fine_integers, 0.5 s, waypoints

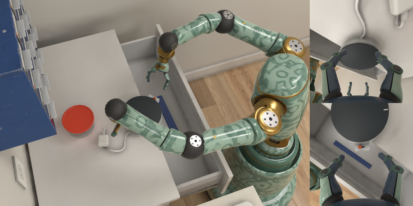R 486 147 277, 4 46 -89, 100 -9 0, 58, tips 0 -35 97, 0 34 97. L 503 345 275, -2 -25 -97, 100 -9 0, 48, tips 0 30 96, 0 -29 97. Camera 168 822 1357, 23 -47 -85, -90 -43 0
48590,14658,27737,-20438,-18776,-5010,5788,0,-3469,9658,0,3409,9685,50341,34484,27545,21802,19980,-2701,4822,0,2975,9629,0,-2937,9659

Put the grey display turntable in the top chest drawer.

48943,16572,22453,-20191,-19007,-4908,5611,0,-3372,9659,0,3309,9685,50364,34468,27534,21800,19978,-2704,4855,0,2992,9629,0,-2966,9659
